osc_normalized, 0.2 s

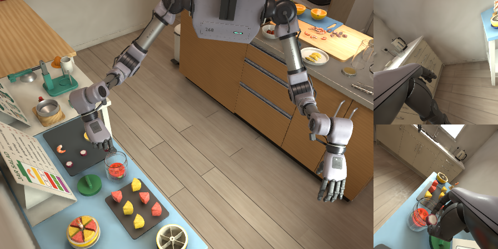R 542 -413 145, 0 0 -100, 68 73 0, 12, tips 15 28 124, 22 64 125, 5 45 63, -12 42 56, -28 39 51. L 592 425 175, 0 0 -100, -100 0 0, 96, tips 15 12 123, 26 -105 124, 5 -106 125, -16 -106 122, -40 -102 103. Base. Camera 1335 -2 1144, -70 -8 -71, -15 99 4

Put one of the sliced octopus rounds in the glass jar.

[0.024, 0.170, -0.003, -0.007, -0.006, 0.227, 1.00, 0.000, 0.000, 0.000, 0.000, 0.000, 0.000, 0.000, 0.000, 0.000, 0.000, 0.000, 0.000, 0.000, 0.000, 0.000, 0.000, 0.000, 0.000, 0.000, 0.000, 0.000, -1.00, 0.000, 0.000, 0.000, 0.000, 0.000, 0.000, 0.000, 0.000, 0.000, 0.000, 0.000, 0.000, 0.000, 0.000, 0.000, 0.000, 0.000, 0.000]
